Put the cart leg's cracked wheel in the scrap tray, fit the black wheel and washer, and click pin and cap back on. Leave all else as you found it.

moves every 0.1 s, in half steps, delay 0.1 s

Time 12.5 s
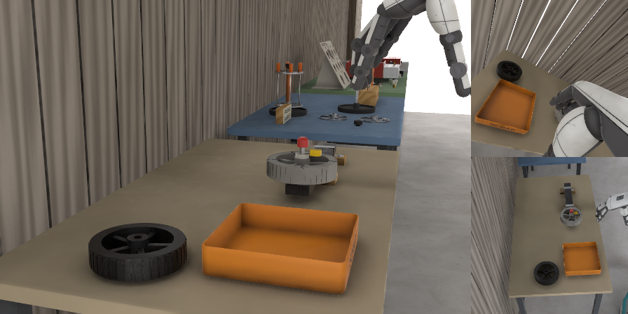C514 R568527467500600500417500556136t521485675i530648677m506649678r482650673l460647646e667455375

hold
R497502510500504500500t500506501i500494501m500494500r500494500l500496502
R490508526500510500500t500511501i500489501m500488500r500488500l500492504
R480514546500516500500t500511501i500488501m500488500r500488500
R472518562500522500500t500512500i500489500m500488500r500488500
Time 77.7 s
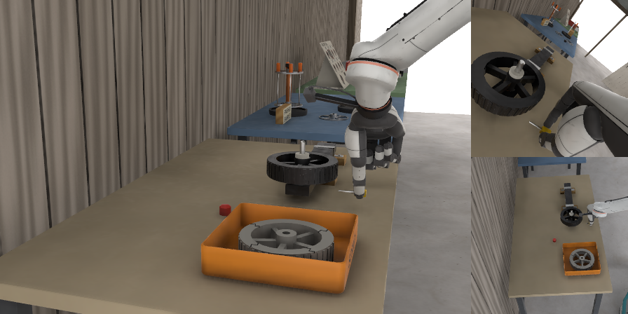C514 R566584525500600500531500595000t522550676i523581678m509562596r486558585l470557577e622468423

R496416505m500501497r499501498l500501498
R489416513500502500500
R481422522m500501498r499502498
R471454533498502499500
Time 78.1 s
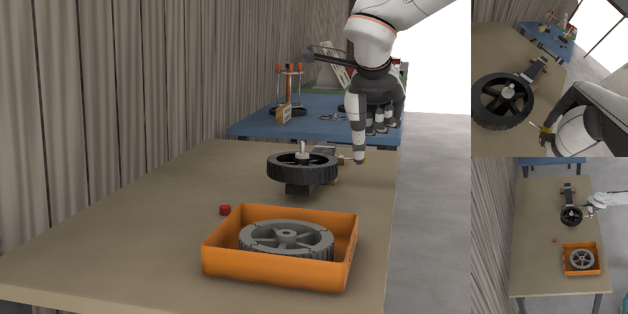C514 R564565527500600500532500595001t522550676i523581678m509563592r486559582l469559574e624466421

R461488544
R453520551500502500500
R454536549
R467538531502502501500
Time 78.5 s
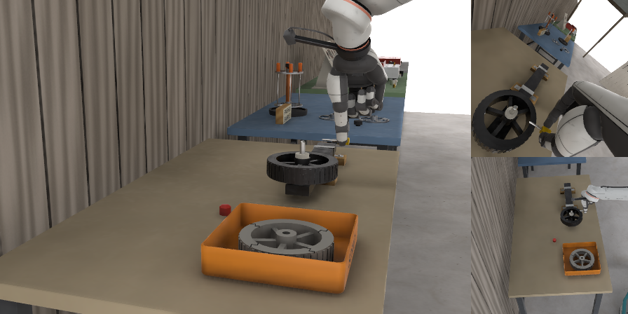C514 R555565537501600499533501594001t522550676i523581678m509563592r486560581l469559574e615476431

R481530511
R493516501
hold
hold
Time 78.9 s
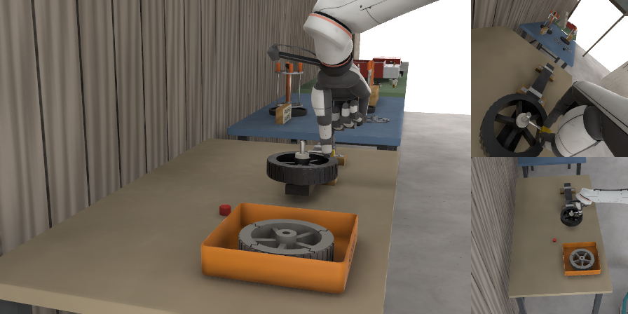C514 R551570540500600500534500594001t522550676i523581678m509563592r486560581l469559574e613479433

hold
R498500499
R493500501
R488498501
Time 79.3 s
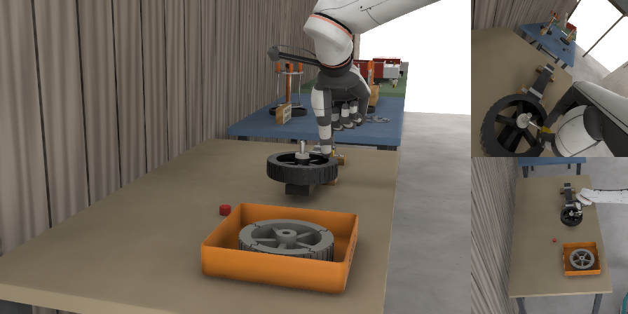C514 R550571541500600500534500594001t522550676i523581678m509563592r486560581l469559574e612479433

R488498501
R493498501
hold
hold
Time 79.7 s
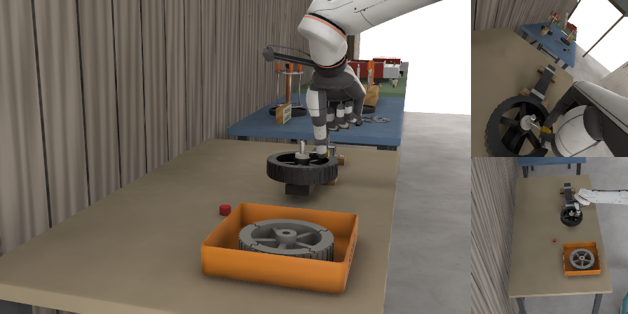C514 R548571541500600500534500594001t522550676i523581678m509563592r486560581l469559574e611481434

hold
Rt501511497i501489497m500500501r500500501l501500501
R498498499t503527490i504474489m500500502r500500502l501499502
R494498499t506544480i509457478r500500501l501499501
R489498499t508552473i511450470m500500499r500501499l500500499
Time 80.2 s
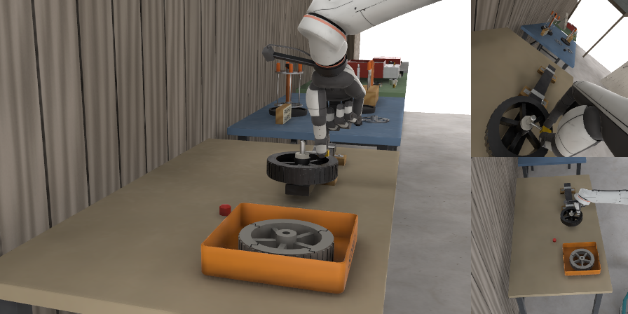C514 R548570541500600500534500594000t521551676i523580678m509563593r486559583l470558575e611481434

R487498500m500500497r500501497l500501498
R484498501m500501497l500501498
R484498501t508549474i511449470r500501498
R484498501i511448469m500500499l500500499
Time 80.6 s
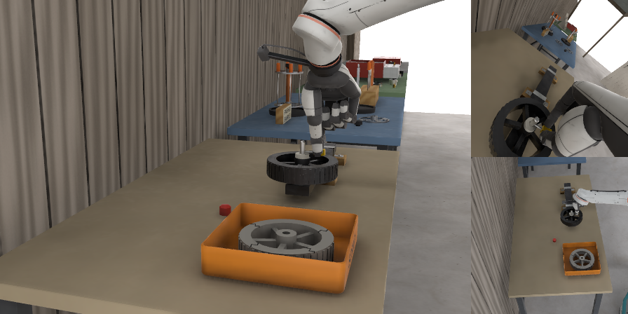C514 R546571542501600500534500594000t521554675i523581678m509564590r486560581l469559573e609483435

hold
hold
Rt510546476i512446468m500500499
hold
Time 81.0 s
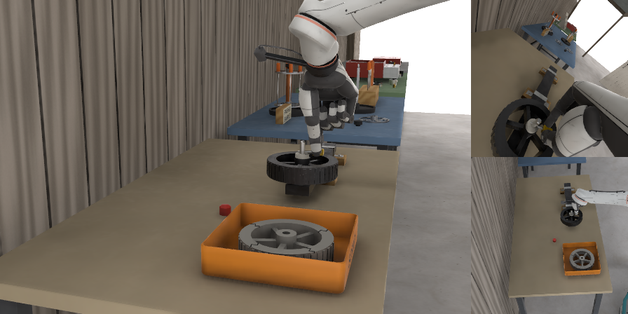C514 R545571542501600500534500594000t519556675i522583678m509564589r486561580l468559573e608484436

hold
R489498499
R487498500
R482496500
R479496503t509547474i511447469
R479496503
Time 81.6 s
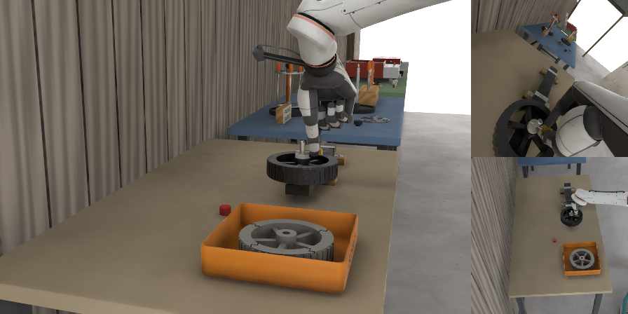C514 R544571542501600500534500594000t519556675i522583678m509564589r486561580l468559573e607485436

R476496504
R479496503501498503500
hold
hold
